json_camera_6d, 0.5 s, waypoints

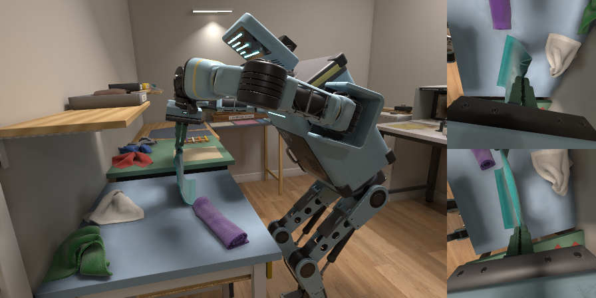R -177 -63 1020, -11 99 -1, -97 -11 -22, 3. L -146 -23 870, -18 93 31, -97 -11 -22, 4. Base. Camera 1162, -5 -97 -25
{"right": {"position": [-0.177, -0.063, 1.020], "rotation": [0.222, 0.018, -0.975, -0.969, -0.112, -0.222], "gripper": 0.003}, "left": {"position": [-0.146, -0.023, 0.870], "rotation": [0.172, 0.342, -0.924, -0.968, -0.113, -0.222], "gripper": 0.004}, "base": [0.000, 0.000, 0.000]}

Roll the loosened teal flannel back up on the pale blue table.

{"right": {"position": [-0.140, -0.058, 1.030], "rotation": [0.222, 0.018, -0.975, -0.969, -0.107, -0.223], "gripper": 0.004}, "left": {"position": [-0.111, -0.008, 0.880], "rotation": [0.173, 0.343, -0.923, -0.969, -0.107, -0.221], "gripper": 0.004}, "base": [0.000, 0.000, 0.001]}
